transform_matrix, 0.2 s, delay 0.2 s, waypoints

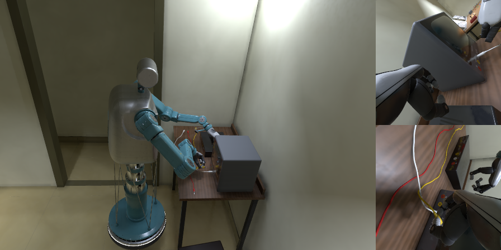R 435 -188 73, 35 -60 -72, 69 68 -24, 1, tips 18 34 106, 18 56 108, 6 45 63. L 602 -15 113, 30 -26 -92, -39 84 -36, 12, tips 18 -28 107, 18 -66 107, 6 -43 75. Base. Camera -92 -1327 1149, 28 81 -51, 96 -27 8
right matrix: -0.633 0.691 0.348 0.435 0.414 0.682 -0.602 -0.188 -0.654 -0.238 -0.719 0.073; gripper: 0.001; thumb: 0.018 0.034 0.106; index: 0.018 0.056 0.108; middle: 0.006 0.045 0.063
left matrix: -0.871 -0.392 0.296 0.602 -0.469 0.844 -0.260 -0.015 -0.147 -0.365 -0.919 0.113; gripper: 0.012; thumb: 0.018 -0.028 0.107; index: 0.018 -0.066 0.107; middle: 0.006 -0.043 0.075
base: 0.000 0.000 0.000

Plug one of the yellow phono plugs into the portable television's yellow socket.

right matrix: -0.734 0.559 0.386 0.444 0.318 0.785 -0.532 -0.174 -0.600 -0.268 -0.753 0.066; gripper: 0.000; thumb: 0.019 0.043 0.102; index: 0.020 0.048 0.103
left matrix: -0.871 -0.392 0.295 0.602 -0.469 0.844 -0.260 -0.015 -0.147 -0.365 -0.919 0.113; gripper: 0.013; thumb: 0.018 -0.027 0.106; index: 0.017 -0.065 0.107; middle: 0.006 -0.044 0.075
